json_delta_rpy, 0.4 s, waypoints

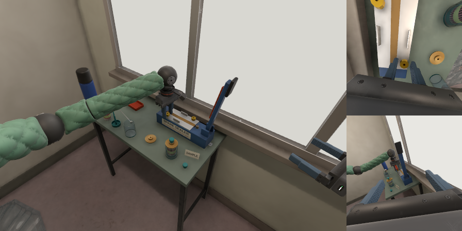R 655 -392 991, 59 80 -7, 80 -59 -5, 110. L 871 122 799, 0 -1 -100, -91 41 0, 33. Camera 198 -157 1408, 71 26 -65, 36 -93 1

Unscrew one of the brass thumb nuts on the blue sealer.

{"right": {"position": {"x": 0.5, "y": 0.3, "z": -0.6}, "rotation": {"roll": -0.1, "pitch": 0.0, "yaw": 0.0}}, "left": {"position": {"x": 0.6, "y": -0.6, "z": 0.3}, "rotation": {"roll": 0.2, "pitch": 0.0, "yaw": 39.2}, "grip": 0.00}}
